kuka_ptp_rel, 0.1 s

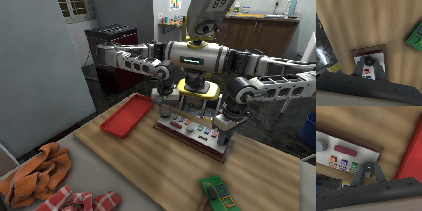R joints 102 23 -94 114 100 -87 67, 346 -33 66, 0 0 -100, 39 -92 0, 27. L joints 105 56 -100 116 99 -89 -65, 393 220 67, 0 0 -100, 83 -55 0, 27. Torso joints 280. Base. Camera 828 184 508, -71 -37 -60, -44 90 -3

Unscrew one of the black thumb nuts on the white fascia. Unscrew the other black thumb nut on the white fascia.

R: PTP_REL {A1 -0.69, A2 0.05, A3 0.69, A4 -0.01, A5 -0.44, A6 -0.61, A7 -11.85}
R: GRIP(19.8)
L: PTP_REL {A1 0.24, A2 -0.05, A3 -0.31, A4 -0.03, A5 0.07, A6 0.16, A7 11.44}
L: GRIP(19.4)
